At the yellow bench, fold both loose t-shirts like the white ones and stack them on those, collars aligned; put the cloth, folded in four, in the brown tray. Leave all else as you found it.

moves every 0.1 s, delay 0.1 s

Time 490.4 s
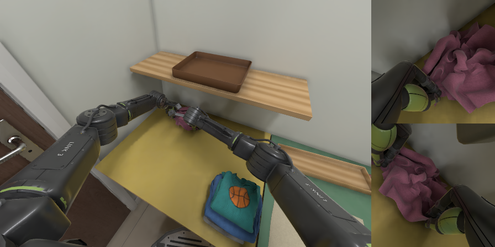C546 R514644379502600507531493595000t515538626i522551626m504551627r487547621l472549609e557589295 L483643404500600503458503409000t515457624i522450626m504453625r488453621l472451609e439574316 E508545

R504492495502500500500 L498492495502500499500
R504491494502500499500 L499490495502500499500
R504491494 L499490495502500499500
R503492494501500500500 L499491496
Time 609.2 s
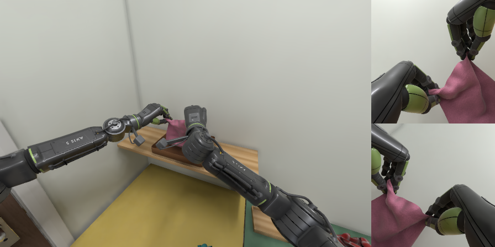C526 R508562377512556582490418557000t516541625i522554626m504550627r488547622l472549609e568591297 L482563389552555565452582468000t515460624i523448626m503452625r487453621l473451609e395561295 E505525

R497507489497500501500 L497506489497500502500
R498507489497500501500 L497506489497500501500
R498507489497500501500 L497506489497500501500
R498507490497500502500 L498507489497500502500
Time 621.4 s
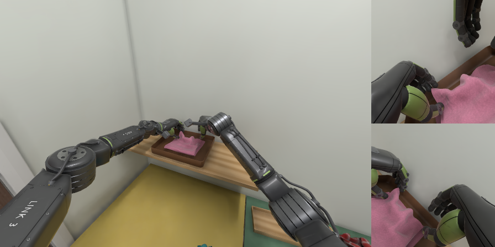C526 R520587398489590541500458591031t515524624i521569625m504569625r487569622l472572609e566586299 L494596417543580541452559435030t515476625i521430626m504431626r488430621l472428609e433563312 E505525

R501493494 L500498501503499498500
R501494496501500501500 L500498500502500498500
R501497498 L501499498
hold
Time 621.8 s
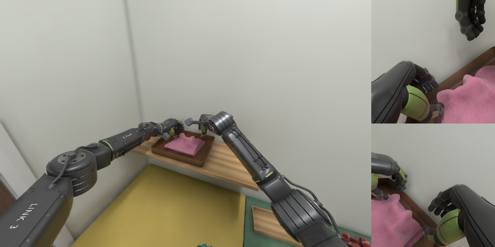C526 R521585397488589543501456590031t515524624i521569625m504569625r487569622l472572609e567587298 L494596418545577545454563437030t515476625i521430626m504431626r488430621l472428609e432566312 E505525

hold
hold
L499498498
L497498499
L497498499
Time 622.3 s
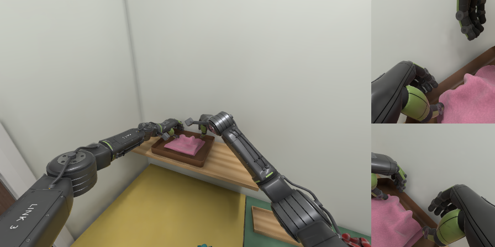C526 R521585397488589543501457590031t515524624i521569625m504569625r487569622l472572609e567587298 L493596418545577545454563437030t515476625i521430626m504431626r488430621l472428609e432567312 E505525

L497498499
L497498499
L497499500
L497498500
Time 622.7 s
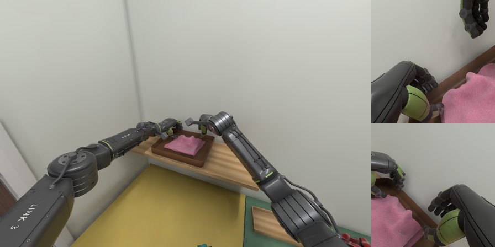C526 R521585397488589543501457590031t515524624i521569625m504569625r487569622l472572609e567587298 L491596419545577545454563437030t515476625i521430626m504431626r488430621l472428609e433567312 E505525

L497497499
L498494497
L499491497
L499489497
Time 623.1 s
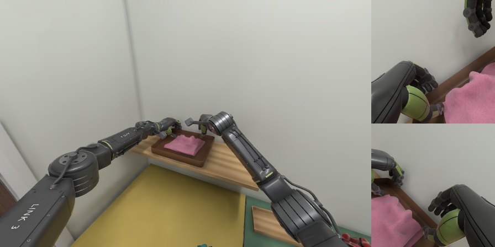C526 R521585397488589543500457590031t515524624i521569625m504569625r487569622l472572609e567587298 L490595420545577545454563437030t515476625i521430626m504431626r488430621l472428609e433567312 E505525

L499489496
L499489496
L498489496
L497486493500499501500
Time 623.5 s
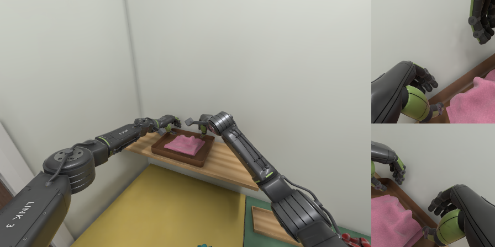C526 R521585397488589543500457590031t515524624i521569625m504569625r487569622l472572609e567587298 L489591419545577545454563437030t515476625i521430626m504431626r488430621l472428609e432564312 E505525

L496484489499499502500
L495483487498500502500
L494484486498500501500
L495483486498499501500
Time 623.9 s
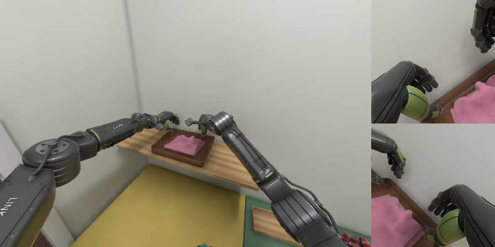C526 R521585397488589543500457590031t515524624i521569625m504569625r487569622l472572609e567587298 L487585415543579544453561436030t515476625i521430626m504431626r488430621l472428609e426557311 E505525

L495484488
L497490492499500501500
hold
hold
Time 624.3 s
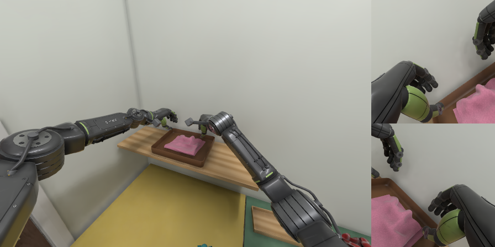C526 R521585397488589543500457590031t515524624i521569625m504569625r487569622l472572609e567587299 L485580412541580543453559434030t515476625i521430626m504431626r488430621l472428609e421549308 E505525

hold
hold
hold
R500495487501500500500t500489500i500512500m500512500r500511500l500512500 L498496488t500511500i500489500m500489500r500489500l500489500
R500492476503500500500t500481500i500520500m500519500r500516500l500518500 L494493480501499500500t500520500i500480500m500481500r500482501l501483500
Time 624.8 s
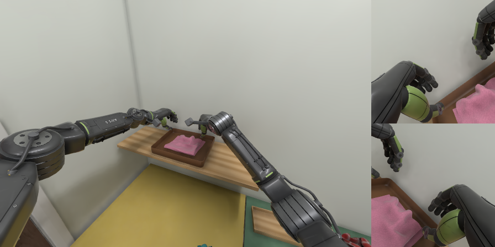C526 R521585397488589543500457590031t515524624i521569625m504569625r487569622l472572609e567587298 L485580412541581542453559434030t515476625i521430626m504431626r488430621l472428609e421549308 E505525

R500491472503501499500t500482500m500516500l501515500e513508495 L491491476m500482500r500483500
R500492472503501499500m500510500r500511499l501507499 L492492476501500499500r500489500
R500492474503500500500l500503499 L493493477501500499500
R500492475502500500500r500504500 L493494478501499500500
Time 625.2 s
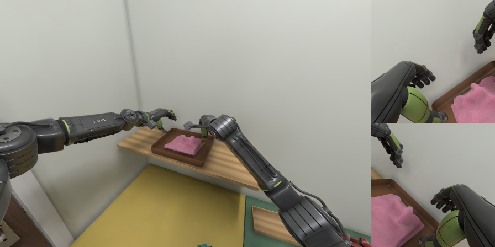C526 R520581387490587547501452588068t515505625i521588626m504588625r487586622l473589609e573591296 L482577403542580544454560435068t515494625i521411626m504412626r487412622l473411609e411543303 E505525

R500492474502501500500 L493494478501499500500l500499500
R500492474503501500500 L493493478
R500492473503500500500 L493493477500500499500l499499500
R500492473502500500500 L493493477501500499500l499498500
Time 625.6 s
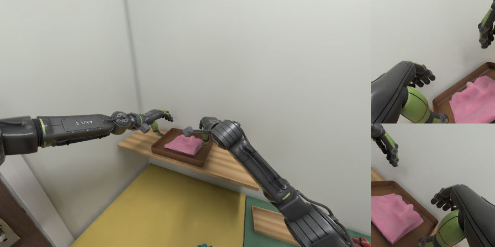C526 R520578376490585551502449586070t515504625i521589626m504589625r487590622l473590609e576594294 L478575394542579546455561435070t515496625i521411626m504411626r487410622l473410609e404537296 E505525

R500492474502501500500 L492493478501499499500
R500492475502501500500 L493493478
R500492474503500500500e505501498 L493493478501500500500
R500492473503500500500e505500498 L493493477501500500500
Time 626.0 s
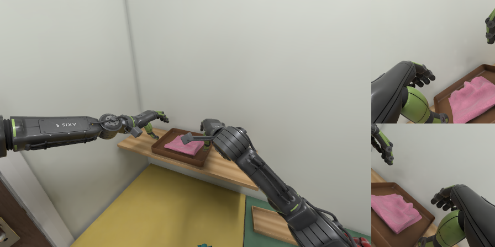C526 R519575365490583555502445584070t515504625i521589626m504589625r487590622l473590609e578596293 L474573385542577547457563435070t515496625i521411626m504411626r487410622l473410609e397533289 E505525

R500492474502500499500 L493493477
R500492476502501500500 L494493479501499499500
R500495485 L497497487
hold
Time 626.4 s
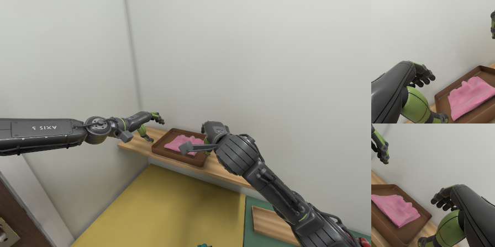C526 R519571354491581558503442581070t515504625i521589626m504589625r487590622l473590609e579597292 L471570376543576549458564436070t515496625i521411626m504411626r487410622l473410609e391530282 E505525

hold
hold
L501498498
hold
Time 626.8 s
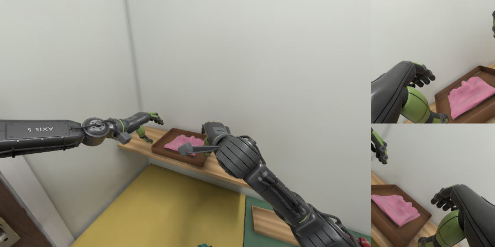C526 R519571353491581558503442581070t515504625i521589626m504589625r487590622l473590609e579597292 L470570375543576549459564436070t515496625i521411626m504411626r487410622l473410609e391530281 E505525

R500498497
hold
hold
hold
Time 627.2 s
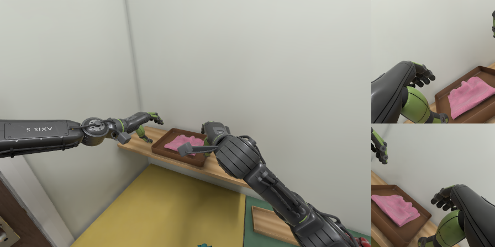C526 R519571353491581558503442581070t515504625i521589626m504589625r487590622l473590609e579597292 L470570375543576549459565436070t515496625i521411626m504411626r487410622l473410609e391530281 E505525

hold
hold
B496500500
B484500500
B469500500
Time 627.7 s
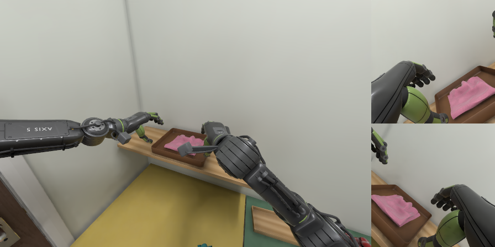C526 R519571353491581558503442581070t515504625i521589626m504589625r487590622l473590609e579597291 L470570375543576549459564436070t515496625i521411626m504411626r487410622l473410609e391530280 E505525

B456501500
B448501501
B447501501
B454501500
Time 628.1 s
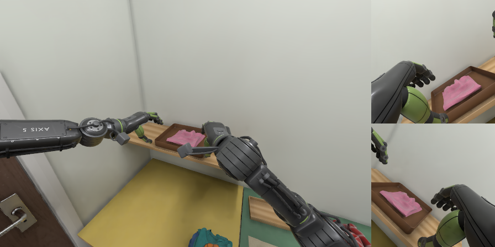C526 R518571351491581558503442581070t515504625i521589626m504589625r487590622l473590609e578596291 L470570373543576549459565436070t515496625i521411626m504411626r487410622l473410609e390529279 E505525

R502502506500500500500 B466500500
B482500500
hold
hold
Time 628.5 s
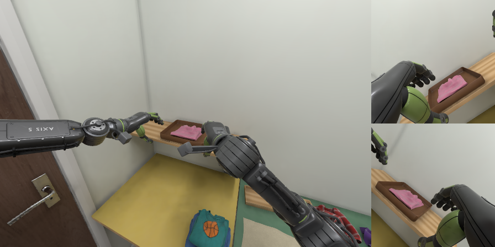C526 R519570354491580559503441581070t515504625i521589626m504589625r487590622l473590609e579597295 L470569376543576549459565436070t515496625i521411626m504411626r487410622l473410609e392531285 E505525

R501501502
hold
hold
hold
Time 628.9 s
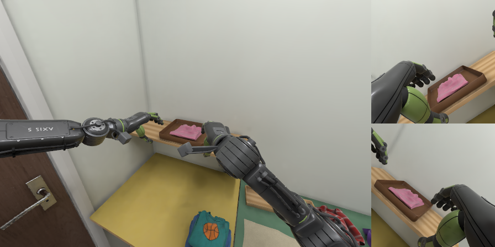C526 R519572353491581558503442581070t515504625i521589626m504589625r487590622l473590609e579597290 L470571375543576548459564435070t515496625i521411626m504411626r487410622l473410609e391530280 E505525

hold
hold
hold
hold
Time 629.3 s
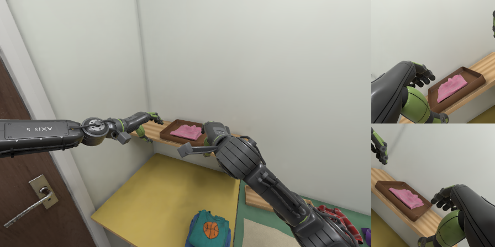C526 R519571353491580559503441581070t515504625i521589626m504589625r487590622l473590609e579597293 L470570375543576549459565436070t515496625i521411626m504411626r487410622l473410609e391530282 E505525

hold
hold
hold
hold
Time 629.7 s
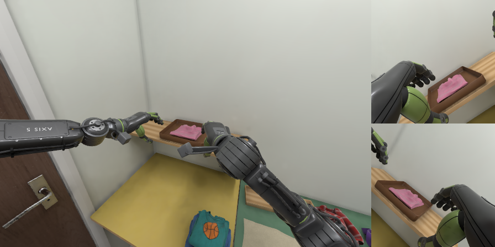C526 R519571353491581559503441581070t515504625i521589626m504589625r487590622l473590609e579597292 L470570375543576549459564436070t515496625i521411626m504411626r487410622l473410609e391530281 E505525

R501499499
hold
hold
hold
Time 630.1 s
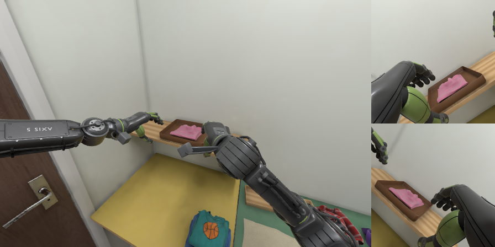C526 R519571353491581559503441581070t515504625i521589626m504589625r487590622l473590609e579597292 L470570375543576549459564436070t515496625i521411626m504411626r487410622l473410609e391530281 E505525

hold
hold
hold
hold
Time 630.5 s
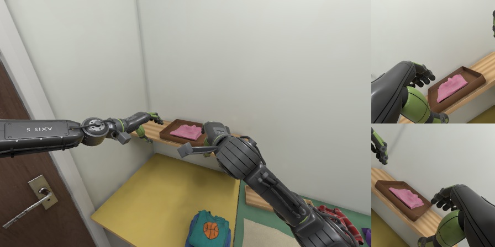C526 R519571353491581559503441581070t515504625i521589626m504589625r487590622l473590609e579597292 L470570375543576549459564436070t515496625i521411626m504411626r487410622l473410609e391530281 E505525

done
